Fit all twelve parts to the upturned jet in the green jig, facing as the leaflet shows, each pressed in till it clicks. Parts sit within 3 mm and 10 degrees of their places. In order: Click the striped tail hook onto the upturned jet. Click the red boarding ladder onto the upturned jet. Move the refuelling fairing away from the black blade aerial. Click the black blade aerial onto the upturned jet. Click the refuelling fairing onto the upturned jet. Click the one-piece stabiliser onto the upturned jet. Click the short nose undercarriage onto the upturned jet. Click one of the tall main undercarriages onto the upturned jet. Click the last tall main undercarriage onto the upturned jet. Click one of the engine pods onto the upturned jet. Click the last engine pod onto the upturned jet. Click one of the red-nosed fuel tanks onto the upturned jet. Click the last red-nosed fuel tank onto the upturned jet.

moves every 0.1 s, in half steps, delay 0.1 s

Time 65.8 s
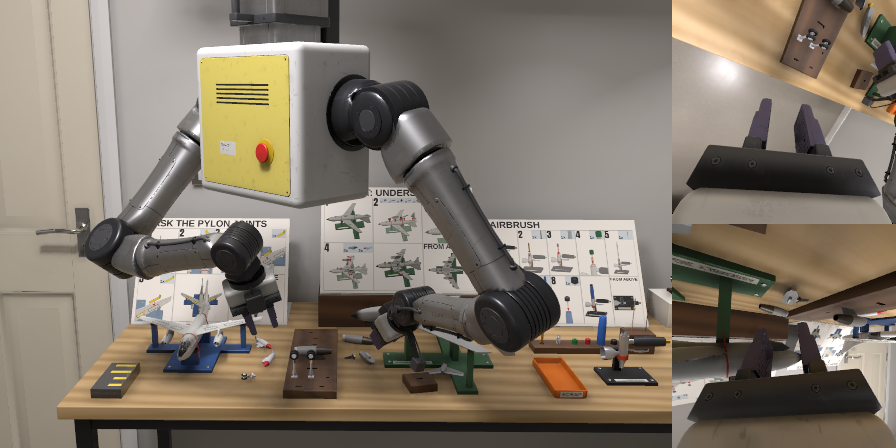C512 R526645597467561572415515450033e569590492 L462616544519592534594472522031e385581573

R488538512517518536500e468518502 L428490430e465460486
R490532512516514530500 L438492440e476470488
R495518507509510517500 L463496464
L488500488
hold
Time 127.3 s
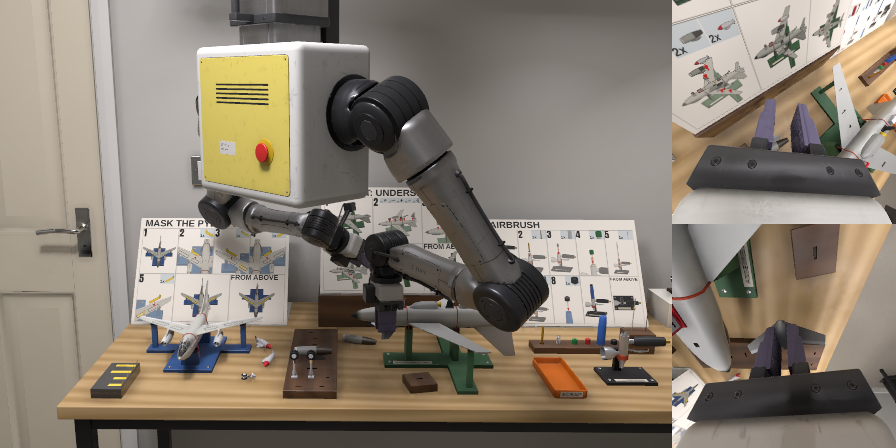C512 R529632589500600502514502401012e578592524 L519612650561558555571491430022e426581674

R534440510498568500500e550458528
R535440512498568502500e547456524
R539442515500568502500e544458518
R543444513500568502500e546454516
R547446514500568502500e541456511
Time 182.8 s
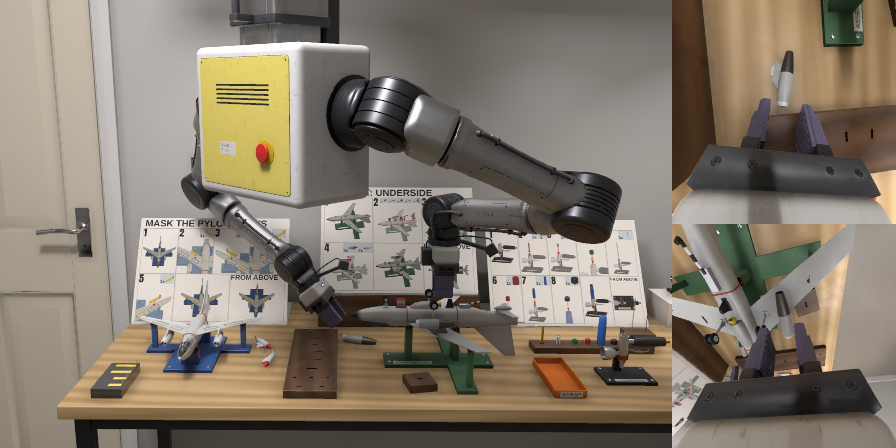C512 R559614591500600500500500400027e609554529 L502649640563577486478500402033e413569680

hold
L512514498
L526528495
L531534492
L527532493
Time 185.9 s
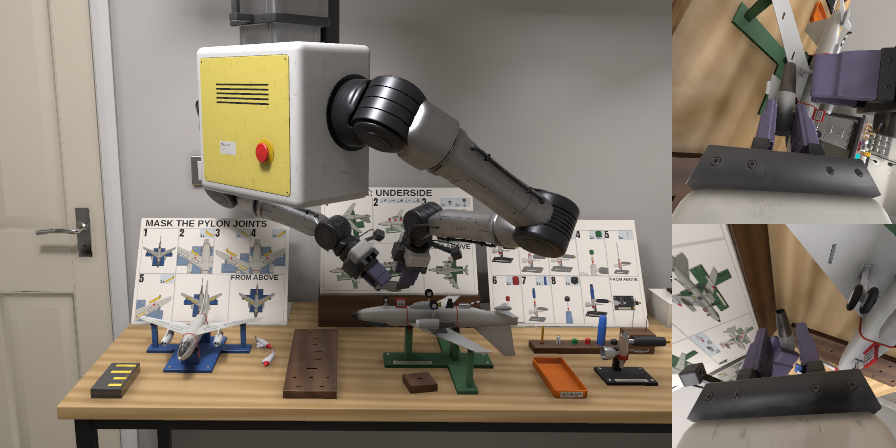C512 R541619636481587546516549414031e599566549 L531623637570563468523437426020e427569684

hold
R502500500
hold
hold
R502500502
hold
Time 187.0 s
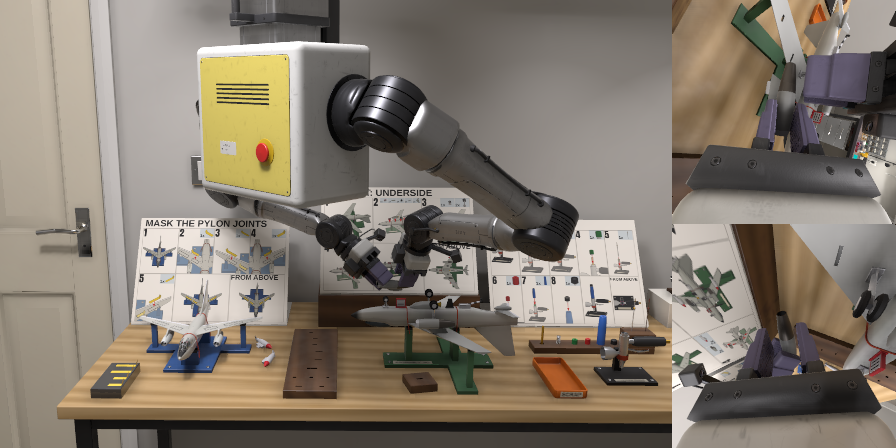C512 R542620637480584551514554417031e598568548 L531623637570564468523437426020e428569684

R494520513
R496518513
R496514509
hold
hold
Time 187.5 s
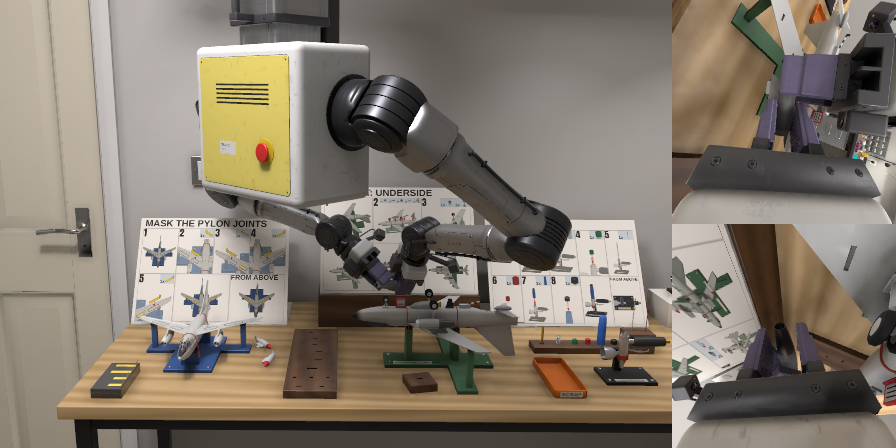C512 R540625639480582554512556418031e595572548 L531623637570564468524437426020e428569684

R500500500
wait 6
R500500500500500500469
hold
hold
hold
hold
hold
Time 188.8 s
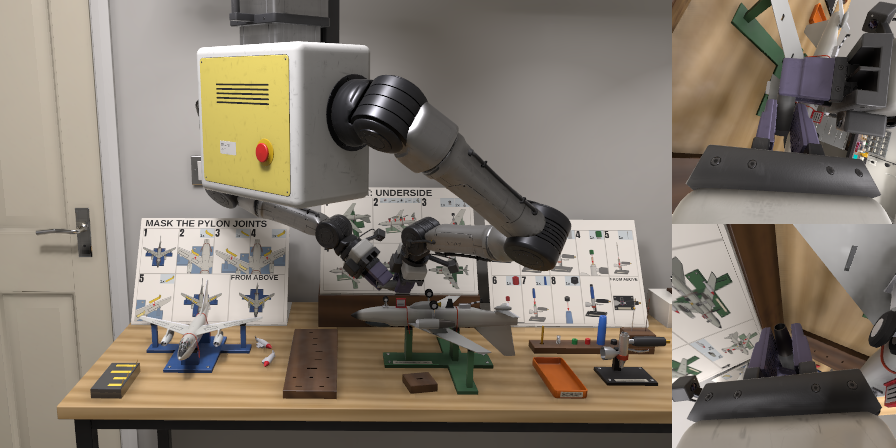C512 R540625639480582554512556418021e595572548 L531623637570563468523437426020e428569684

hold
hold
L500500500500500500510
L500500500500500500509
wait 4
L492492503
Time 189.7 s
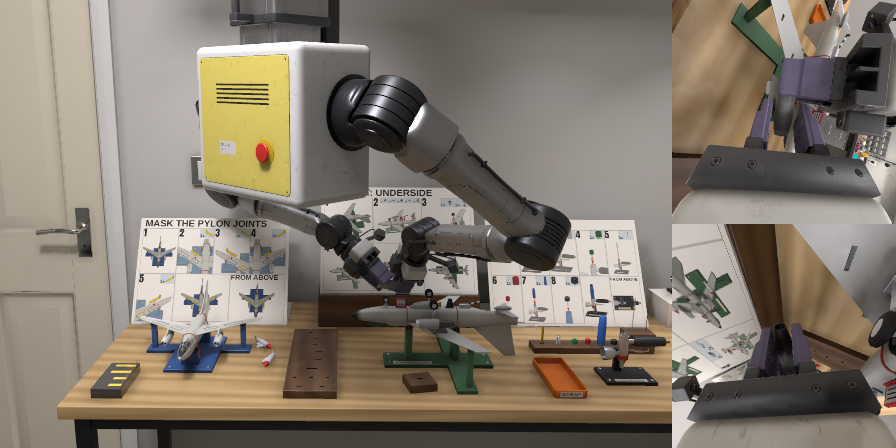C512 R540625639480582554512556418020e595572548 L531623637570563468523437426029e428569684

L479480510
L464464517
L453446521
R511496494489502498500 L455436520
R532492486472506493500 L462436517e456452514
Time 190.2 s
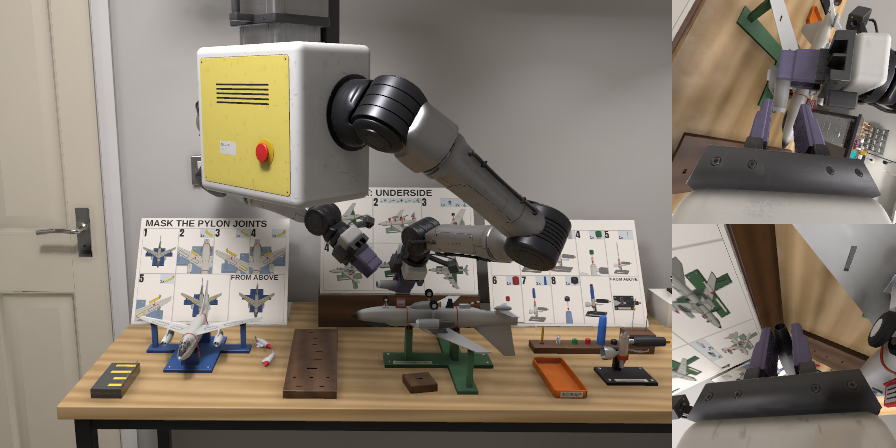C512 R541625639480582553512556418020e595572548 L523613640570564468524437426029e421562687

R557486478455512488500 L478452512
R570480471443516486500 L491478504
R570484469440518484500
R562502471444516484500
R543512478459512487500
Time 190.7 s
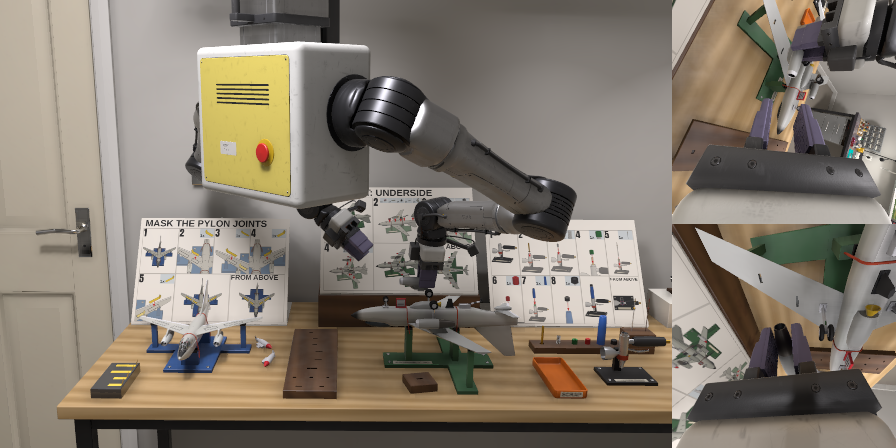C512 R556622632495599513504514401020e600561556 L519605642570563468523437426029e414554689

R519506491481506493500
L500500500
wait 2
R500500500
R500504500
R500518500
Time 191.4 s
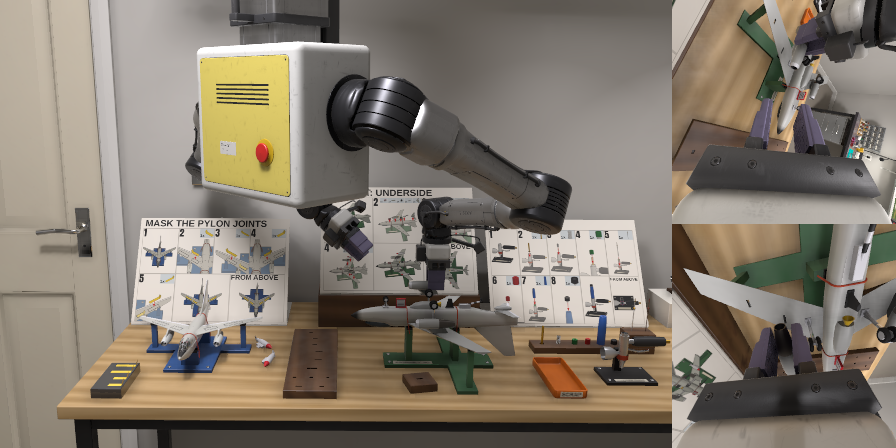C512 R560623630500600500500500400020e599558561 L519605642570563468523437426029e414554689

R500534500
R500534500
R500526500
R500518500
R500512500
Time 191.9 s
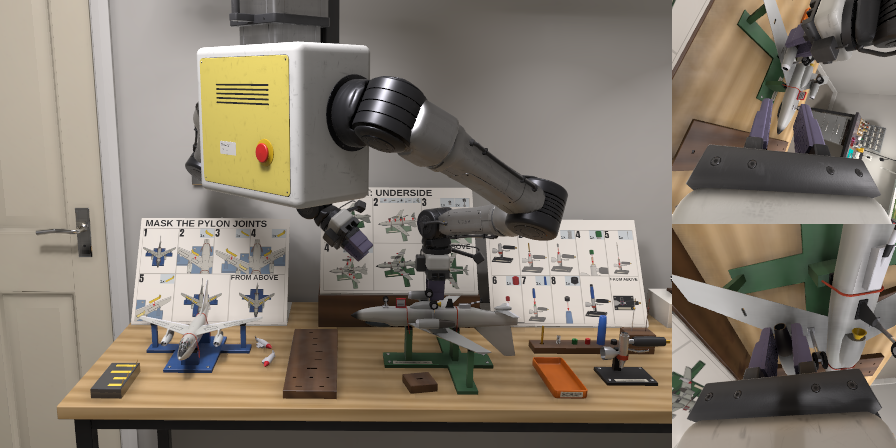C512 R560630631500600500500500400020e597561561 L519605642570564468523437426029e414554689

R502506500
hold
R500502500
hold
hold
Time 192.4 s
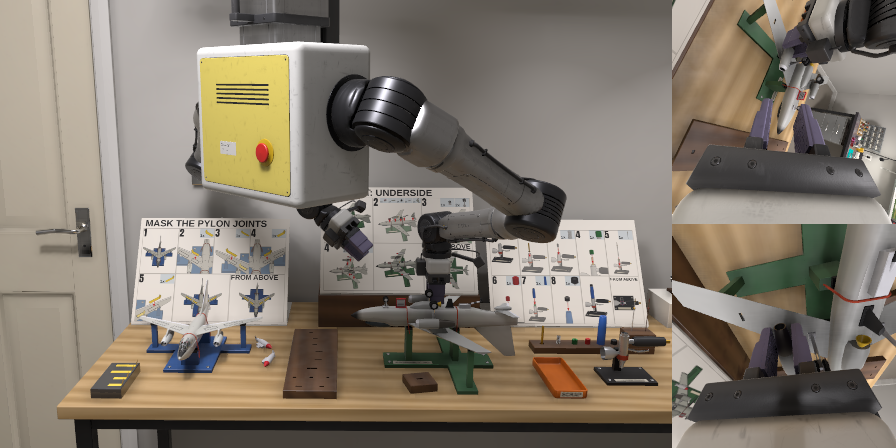C512 R560632630500600500500500400020e597562561 L519605642570563468523437426029e414554689

R500502498
hold
R500502500
hold
R500502500
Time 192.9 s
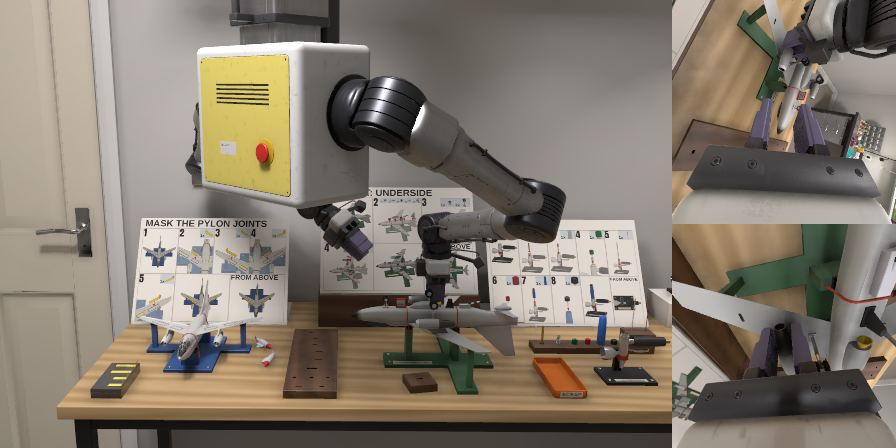C512 R560632630500600500500500400020e597563561 L519605642570563468523437426029e414554689

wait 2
R500504500
R500508500
R500512500
R500516500
R500516498
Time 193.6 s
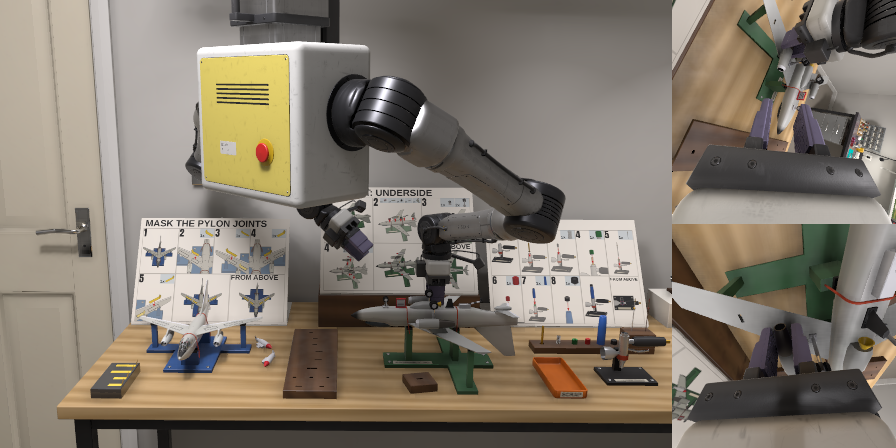C512 R560633631499600500501500400020e596563561 L519605642570563468523437426029e414554689

hold
hold
R500506498
R500498500
R500496500
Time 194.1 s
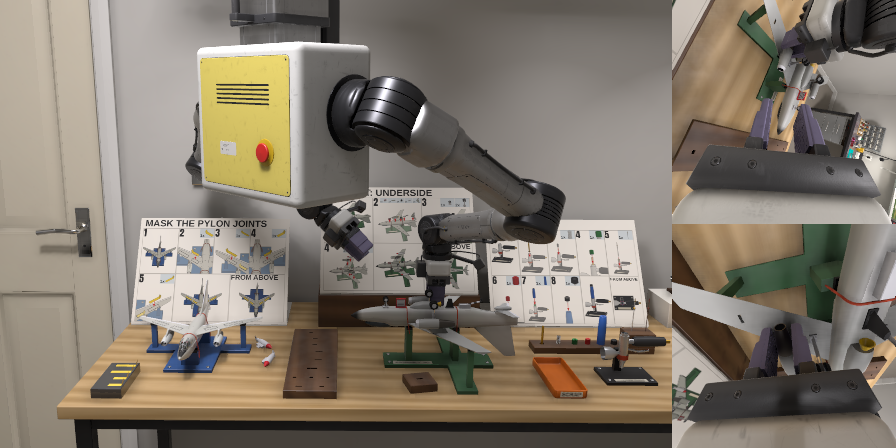C512 R560633631499600500501500400020e596563561 L519605642570563468523437426029e414554689

hold
hold
hold
R500496500500500500510 L500500500500500500495
R500496500500500500505
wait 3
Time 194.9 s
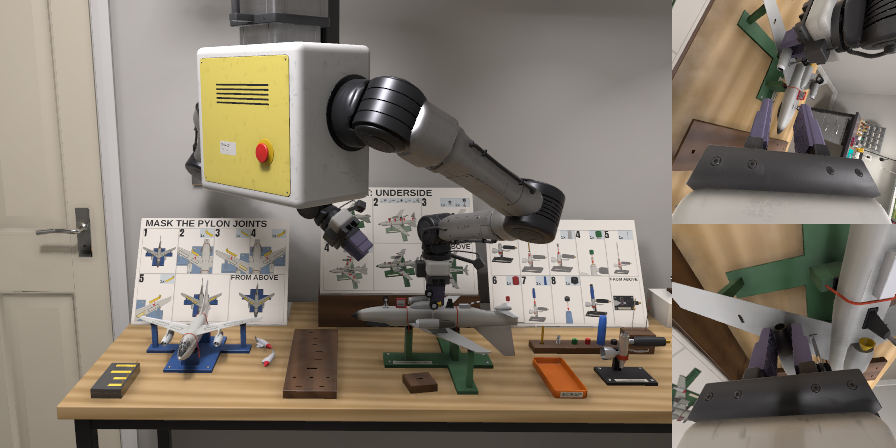C512 R560632631500600500501500400030e596562561 L519605642570563468523437426027e414554689

hold
hold
hold
R500484500 L503508491499498504500
R500458500 L506520477498494513500
R502430500 L496534456496488521500
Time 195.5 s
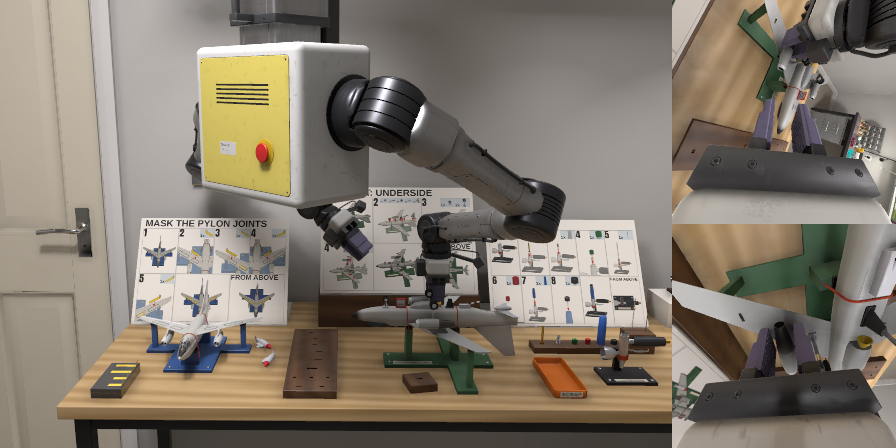C512 R560630631500600500500500400025e598561561 L519606641569565469526437427024e416557689

R500414500 L470546436495482529500
R498428500 L447552430494478536500
R500466498 L431552433497476537500
L424550439499476537500
L418550442499476537500
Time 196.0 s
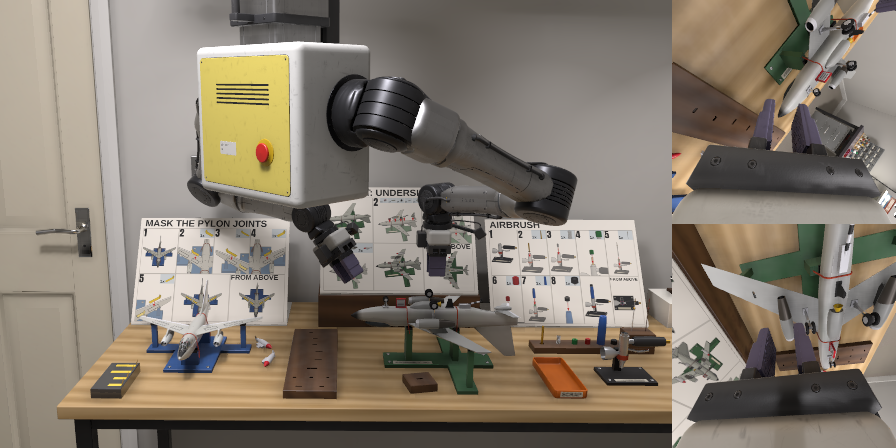C512 R560614630500600500501500400025e601554561 L507619624552582477556447437024e415571679

L417550446498474535500
L415552448500472535500
L414552451504472534500
L413552455506472533500
L411554457506472533500
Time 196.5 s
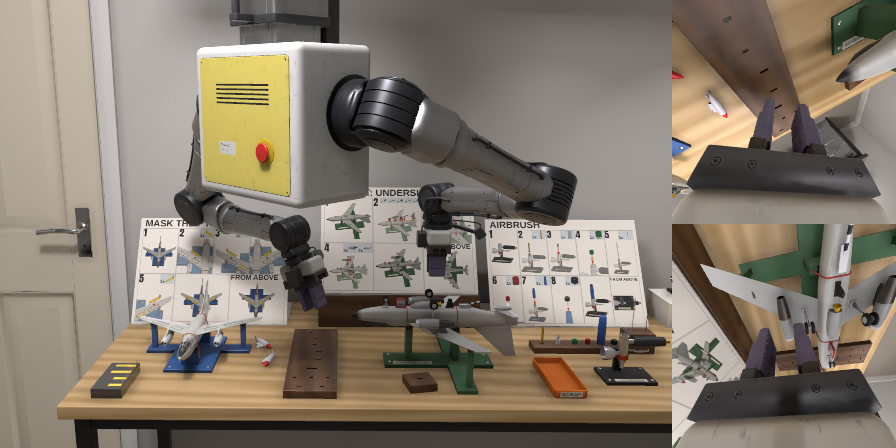C512 R560614630500600500501500400025e601554561 L487632612530594487582467453024e410579669

L412556461508472533500
L416552464510472531500
L423548469509474527500
L443534480507482519500
L474516492
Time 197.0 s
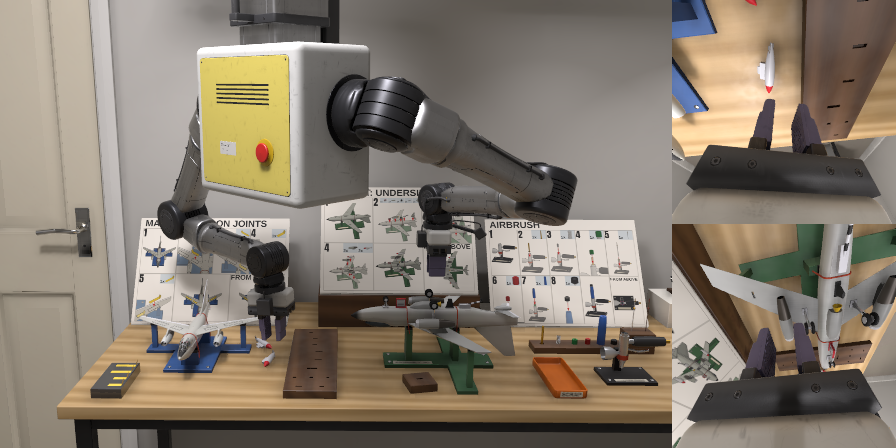C512 R560614630500600500501500400025e601554561 L464646601504600498597496476024e402586656

L496504499500498502500
L502500500
hold
L500510500
L500532500
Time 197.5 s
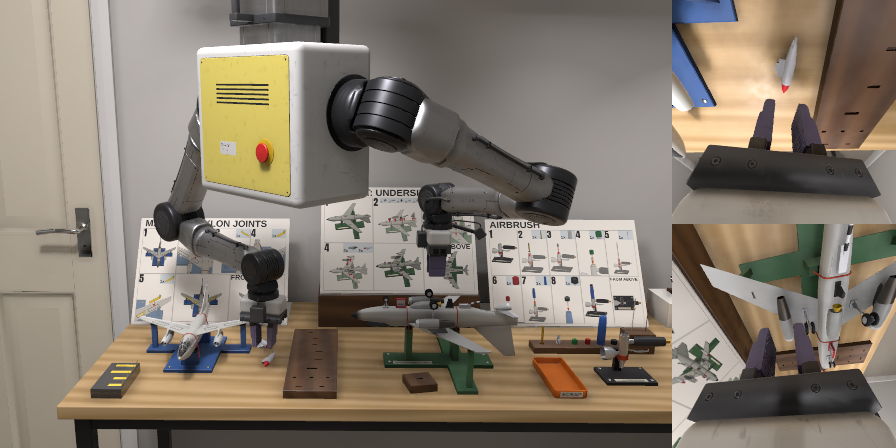C512 R560614630500600500501500400025e601554561 L460648600500600500598500479024e401586654

L500546500
L500546500
L500538500
L500530500
L500522500
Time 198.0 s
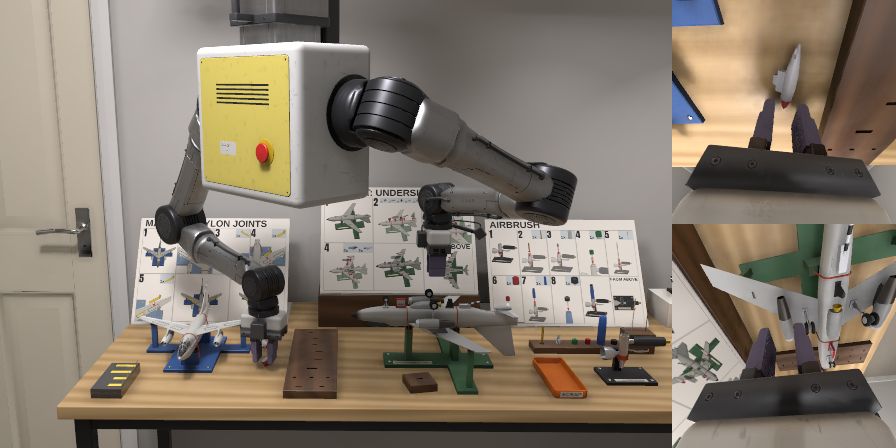C512 R560614630500600500501500400025e601554561 L460658600500600500598500479024e402588653

L500514500
L500510500
hold
hold
hold
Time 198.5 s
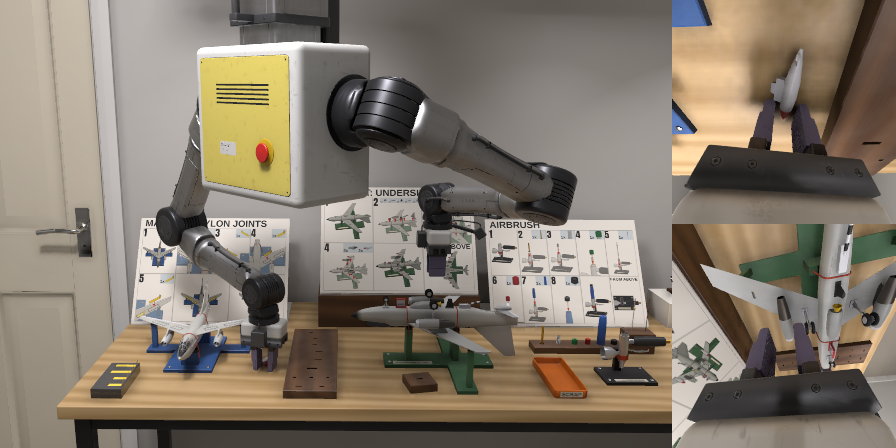C512 R560614630500600500501500400025e601554561 L460662600500600500598500479024e403589652

R500500500500500500497 L498500500500500500476
R500500500500500500497
R500500500500500500497
hold
hold
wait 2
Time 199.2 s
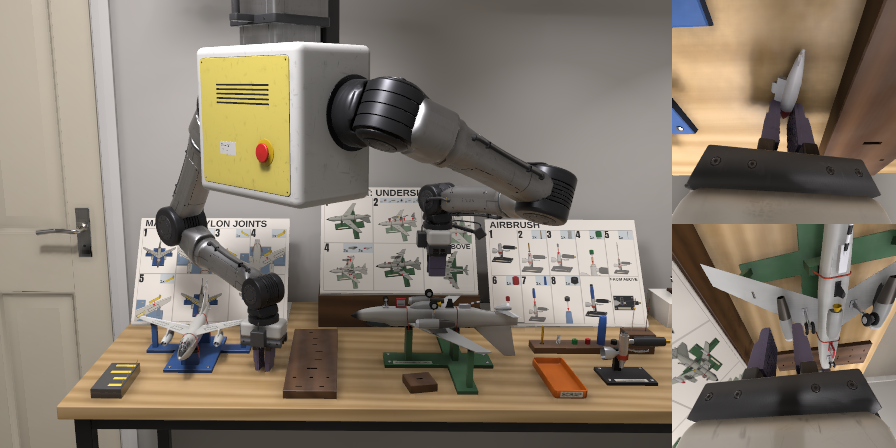C512 R560614630500600500501500400022e601554561 L460662600500600500598500479012e403589652

hold
R494496503504496501500 L502486500
R487490504509486506500 L504460501
R481486506514476510500 L520438511497508492500
R475482507516470511500 L549424524491520481500
R473476507521466513500 L572422536487528472500
